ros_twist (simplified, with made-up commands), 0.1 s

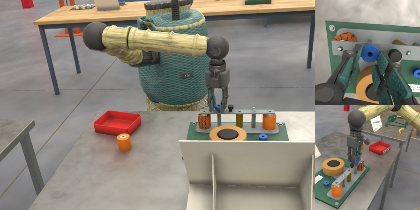R 737 -25 110, 1 -1 -100, 58 81 -1, 30. Camera 1928 -448 754, -89 14 -44, 20 97 -10

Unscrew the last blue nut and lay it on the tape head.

twist: {linear: {x: -0.003, y: 0.016, z: 0.000}, angular: {x: 0.00, y: 0.02, z: 0.84}}
gripper: {position: 0.020}
